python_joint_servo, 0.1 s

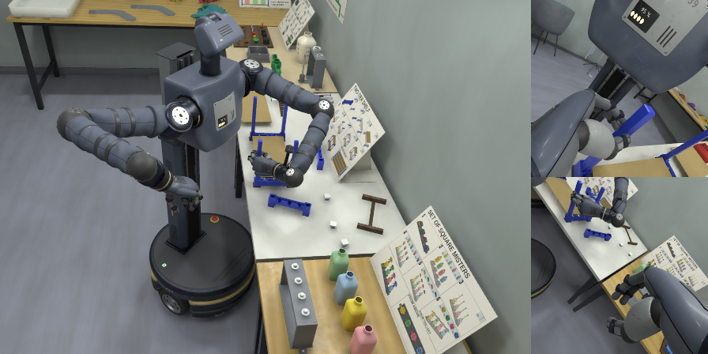R joints 45 115 -40 102 144 -81 -71, 327 -470 339, 1 0 -100, 42 91 0, 27, tips 15 26 124, 24 68 126, 6 68 125, -10 40 66, -21 39 60. L joints 81 10 -113 90 -30 102 142, 240 73 173, -60 75 -26, 78 63 -1, 10, tips 16 -36 124, 23 -61 125, 7 -61 125, -10 -43 56, -22 -42 51. Torso joints 652. Base. Camera 971 -1147 1222, -38 67 -63, 83 55 8
right.servo_j([0.794, 2.013, -0.696, 1.786, 2.508, -1.409, -1.238])
right.gripper.move(0.027)
right.move_thumb(0.015, 0.026, 0.124)
right.move_index(0.024, 0.068, 0.126)
right.move_middle(0.006, 0.068, 0.125)
right.move_ring(-0.010, 0.040, 0.066)
right.move_little(-0.021, 0.039, 0.060)
left.servo_j([1.406, 0.182, -1.972, 1.574, -0.516, 1.781, 2.475])
left.gripper.move(0.010)
left.move_thumb(0.016, -0.036, 0.124)
left.move_index(0.023, -0.061, 0.125)
left.move_middle(0.007, -0.061, 0.125)
left.move_ring(-0.010, -0.043, 0.056)
left.move_little(-0.022, -0.042, 0.051)
torso.move(0.652)
base.move(0.000, 0.000, 0.000)

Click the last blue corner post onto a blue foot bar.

right.servo_j([0.790, 2.009, -0.690, 1.785, 2.506, -1.410, -1.234])
right.move_ring(-0.010, 0.041, 0.066)
right.move_little(-0.021, 0.039, 0.059)
left.servo_j([1.390, 0.177, -1.983, 1.554, -0.536, 1.780, 2.459])
left.gripper.move(0.000)
left.move_thumb(0.018, -0.066, 0.110)
left.move_index(0.021, -0.045, 0.118)
left.move_middle(0.006, -0.046, 0.118)
left.move_little(-0.021, -0.041, 0.052)
